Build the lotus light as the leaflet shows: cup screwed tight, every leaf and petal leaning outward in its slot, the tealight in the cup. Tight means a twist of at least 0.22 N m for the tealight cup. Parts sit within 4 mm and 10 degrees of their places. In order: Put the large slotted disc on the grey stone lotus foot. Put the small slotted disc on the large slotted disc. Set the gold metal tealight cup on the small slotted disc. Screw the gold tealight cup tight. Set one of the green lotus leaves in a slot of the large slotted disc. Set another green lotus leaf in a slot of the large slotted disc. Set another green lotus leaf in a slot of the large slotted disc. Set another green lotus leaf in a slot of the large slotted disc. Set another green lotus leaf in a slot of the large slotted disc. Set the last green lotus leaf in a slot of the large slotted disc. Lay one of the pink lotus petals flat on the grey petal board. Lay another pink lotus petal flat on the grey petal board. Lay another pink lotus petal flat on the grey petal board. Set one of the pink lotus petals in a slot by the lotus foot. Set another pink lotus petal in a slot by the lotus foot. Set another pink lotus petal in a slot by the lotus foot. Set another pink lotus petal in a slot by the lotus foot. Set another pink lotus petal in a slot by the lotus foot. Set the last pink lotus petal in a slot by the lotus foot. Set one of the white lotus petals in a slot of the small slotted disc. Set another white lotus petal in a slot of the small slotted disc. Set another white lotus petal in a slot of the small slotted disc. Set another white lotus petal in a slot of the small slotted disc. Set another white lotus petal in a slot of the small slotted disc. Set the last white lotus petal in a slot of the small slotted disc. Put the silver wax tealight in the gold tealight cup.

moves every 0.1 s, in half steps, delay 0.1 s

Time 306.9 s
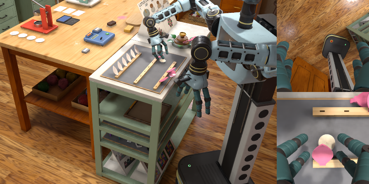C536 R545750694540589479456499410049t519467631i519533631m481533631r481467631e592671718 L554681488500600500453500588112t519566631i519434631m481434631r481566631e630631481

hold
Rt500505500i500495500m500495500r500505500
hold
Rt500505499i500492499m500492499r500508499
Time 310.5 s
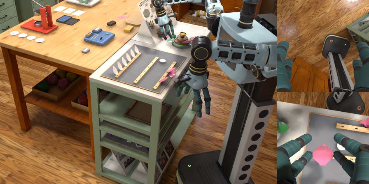C536 R558722712538592489477498403036t519473631i519526631m481527631r481473631e613662719 L554681488500600500453500588112t519566631i519434631m481434631r481566631e630631481

R578492607504444505500
R577496605504442503500
R577498605505442502500m500495499
R577498605504442500500
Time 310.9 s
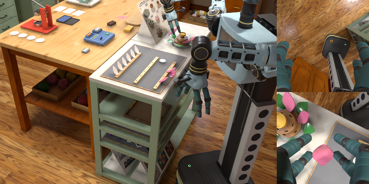C536 R570722729537593502507499400036t519473631i519526631m481527631r481473631e623656716 L554681488500600500453500588112t519566631i519434631m481434631r481566631e630631481

R577498605505442497500e556482478
R579498604505442496500r500505499e553486477
R580498606505442493500e547486478
R580500608507444492500e542486477
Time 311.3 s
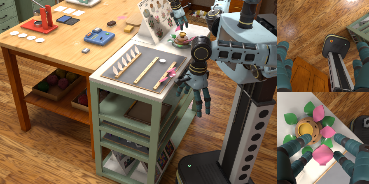C536 R582722746536592515538500408036t519473631i519526631m481527631r481473631e632653712 L554681488500600500453500588112t519566631i519434631m481434631r481566631e630631481

R581502610507448492500e539490479
R580512608506452490500e532498484
R576524603506458490500
R565546589505466491500
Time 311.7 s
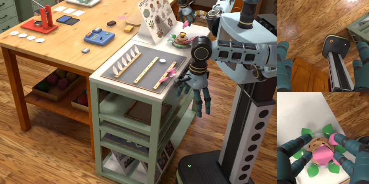C536 R594723764534590527561500421037t519473631i519527631m481527631r481473631e637652710 L554681488500600500453500588112t519566631i519434631m481434631r481566631e630631481

R553564570504474494500
R538574551
R528574535504492498500
R517566521m500494498e490526511
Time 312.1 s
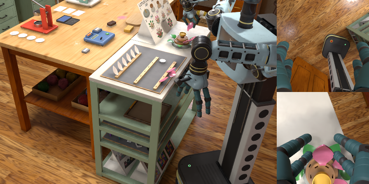C536 R601734774534589531570499428037t519473631i519527631m481527631r481473631e636655711 L554681488500600500453500588112t519566631i519434631m481434631r481566631e630631481

R510554511e490526511
R504534503
Rm500495499
R502506499r500506499
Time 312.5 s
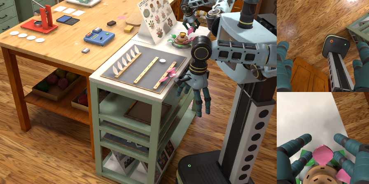C536 R602741775534588532570499428037t519473631i519526631m481527631r481473631e635658712 L554681488500600500453500588112t519566631i519434631m481434631r481566631e630631481

hold
hold
hold
R496502491
R488504484
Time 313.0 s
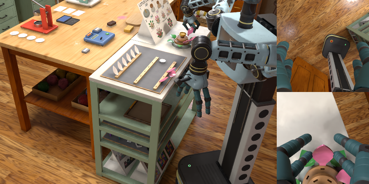C536 R602741775534588532570499429037t519473631i519526631m481527631r481473631e635659712 L554681488500600500453500588112t519566631i519434631m481434631r481566631e630631481

R483504479m500495500
R482506480
R487508486498498501500r500506499
R492512493
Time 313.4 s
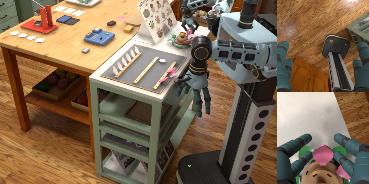C536 R599742772534588532570499429037t519473631i519527631m481527631r481473631e634658713 L554681488500600500453500588112t519566631i519434631m481434631r481566631e630631481

R498512496m500494499
R501512497500500500500
R501510497
R501510497
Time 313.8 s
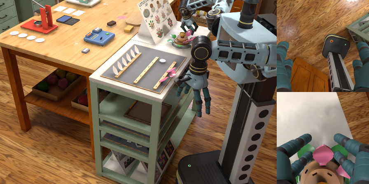C536 R599745772533589532570499429037t519473631i519526631m481527631r481473631e634659713 L554681488500600500453500588112t519566631i519434631m481434631r481566631e630631481

hold
R502504499
hold
hold
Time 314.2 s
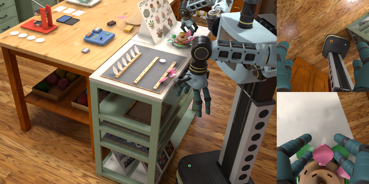C536 R599746772534589532570499429037t519473631i519526631m481527631r481473631e633659713 L554681488500600500453500588112t519566631i519434631m481434631r481566631e630631481

hold
R502502499m500493498
R502506499
R502510499
R502510499
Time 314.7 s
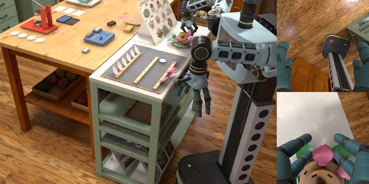C536 R599746772534589532570499429037t519473631i519526631m481527631r481473631e633660713 L554681488500600500453500588112t519566631i519434631m481434631r481566631e630631481

R501508497
Rt500495500i500505500m500499499r500502499
Rm500500499r500501499
Rr500500499
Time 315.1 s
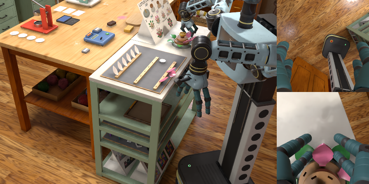C536 R599748772534589532570499429040t519471631i519528631m481527631r481472631e633660714 L554681488500600500453500588112t519566631i519434631m481434631r481566631e630631481

Rm500501499
Rm500501500r500499500
Rm500502500
Rm500502500
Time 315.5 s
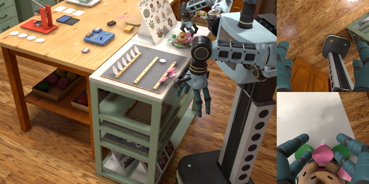C536 R599748771533589532570499429046t519469631i519531631m481528630r481471630e633660714 L554681488500600500453500588112t519566631i519434631m481434631r481566631e630631481

Rm500503501r500498500
hold
hold
hold
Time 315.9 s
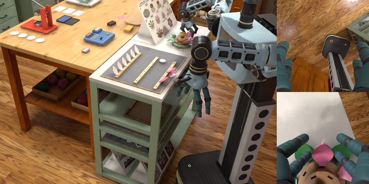C536 R599748771534589532570499429046t519469631i519531631m481531631r481470631e633660714 L554681488500600500453500588112t519566631i519434631m481434631r481566631e630631481

R501470497
R498440492t500498500i500502500m500502500r500497500e521484488
R490414465499508503500
R481410433500516504500
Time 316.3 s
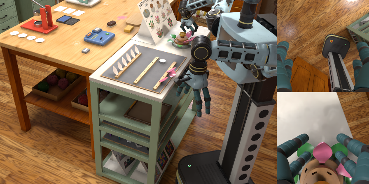C536 R598741770533589532570499429048t519467631i519532631m481532631r481468631e635658712 L554681488500600500453500588112t519566631i519434631m481434631r481566631e630631481

R469428397498526505500
R461450372497532508500e517482485
R454474358495538509500e506496495
R455488355495544509500e498502501
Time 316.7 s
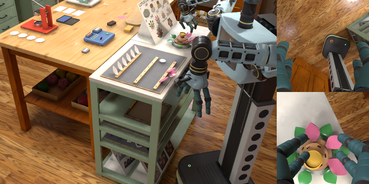C536 R592731752534590527558502419049t519467631i519533631m481533631r481467631e639654709 L554681488500600500453500588112t519566631i519434631m481434631r481566631e630631481

R455496355495548507500e489512510
R455500355494552505500
R454500358494554505500
R454500358493554503500
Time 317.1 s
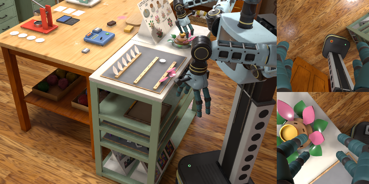C536 R584731729536592516534503406050t519467631i519533631m481533631r481467631e636655711 L554681488500600500453500588112t519566631i519434631m481434631r481566631e630631481

R455500360495556503500
R455500360494556501500e450524526
R457500359496556500500e441528526
R454500358495554498500e435528527
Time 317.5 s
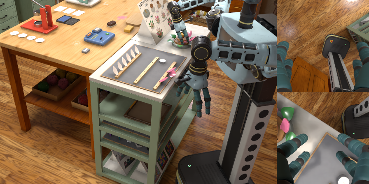C536 R576731706537593503505501400050t519467631i519533631m481533631r481467631e629658715 L554681488500600500453500588112t519566631i519434631m481434631r481566631e630631481

R456500357496552495500e424530525
R455500355496550495500e413532522
R455500355495548494500
R456502357495544494500
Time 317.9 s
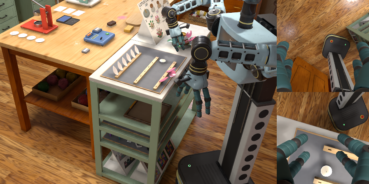C536 R569731683538592492477501403050t519467631i519533631m481533631r481467631e615663719 L554681488500600500453500588112t519566631i519434631m481434631r481566631e630631481

R459504364497540493500
R462510374497532495500
R469520393496524497500
R475532415496516497500
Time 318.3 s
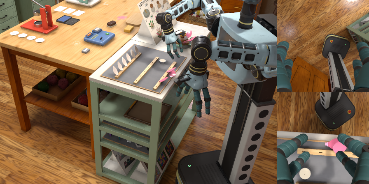C536 R562732663539590484460501408050t519467631i519533631m481533631r481467631e598668719 L554681488500600500453500588112t519566631i519434631m481434631r481566631e630631481

R484540443497510499500
R492544469
R498534486
hold
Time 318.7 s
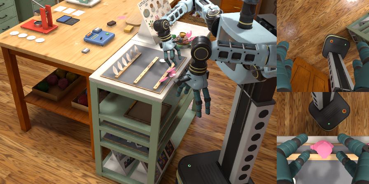C536 R559739656540590481456501410050t519467631i519533631m481533631r481467631e591671718 L554681488500600500453500588112t519566631i519434631m481434631r481566631e630631481

hold
hold
hold
R502516499498502501500
R502532499496502500500
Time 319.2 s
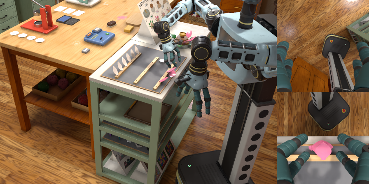C536 R559740655539590481456500410050t519467631i519533631m481533631r481467631e590671718 L554681488500600500453500588112t519566631i519434631m481434631r481566631e630631481

R502544499
R502544499
R502538499498500501500
R502530499
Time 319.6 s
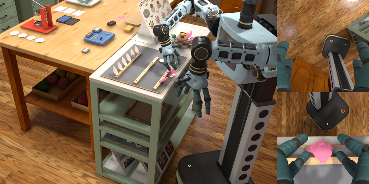C536 R559746655539590479455499411050t519467631i519533631m481533631r481467631e589673717 L554681488500600500453500588112t519566631i519434631m481434631r481566631e630631481

R503520501
hold
hold
Rt500505500i500495500m500495500r500505500
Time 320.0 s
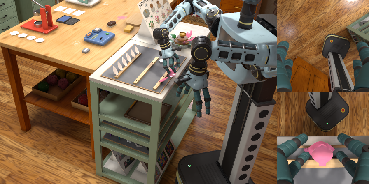C536 R559750655539590479455498411050t519467631i519533631m481533631r481467631e588673717 L554681488500600500453500588112t519566631i519434631m481434631r481566631e630631481

hold
Rt500505500m500495500
Rt500501500i500499500m500499500r500501500
Rt500504499i500494499m500494499r500506499
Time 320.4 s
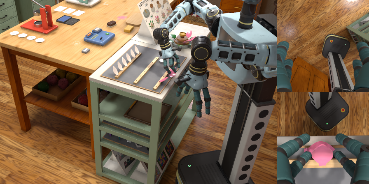C536 R559750655539590479455498411041t519472631i519529631m481529631r481471631e588673717 L554681488500600500453500588112t519566631i519434631m481434631r481566631e630631481

Rt500502500i500498500m500498500r500502500
Rt500503500i500496500m500495500r500504500
Rt500505499i500493499m500491498r500508499
Rt500499500i500501500m500499500r500501500
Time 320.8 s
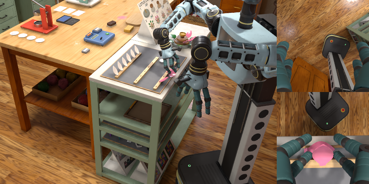C536 R559750655539590479455498411035t519474631i519526631m481527631r481472631e588673717 L554681488500600500453500588112t519566631i519434631m481434631r481566631e630631481

Rr500501501
Rt500497501i500504501
hold
Rr500503500
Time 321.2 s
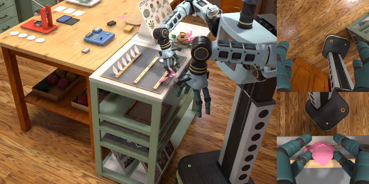C536 R559750655539590479455498411037t519473631i519527631m481527631r481472632e588673717 L554681488500600500453500588112t519566631i519434631m481434631r481566631e630631481

hold
Rr500503499
R503496501
R503492501r500503499
R503486501m500498500
R503480501
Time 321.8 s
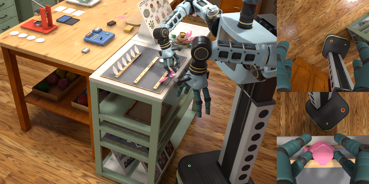C536 R559749655539590479455498411037t519473631i519527631m481528631r481473631e589673717 L554681488500600500453500588112t519566631i519434631m481434631r481566631e630631481

R503472501
R502466499r500503499
R502464499m500497499
R502468499500498500500
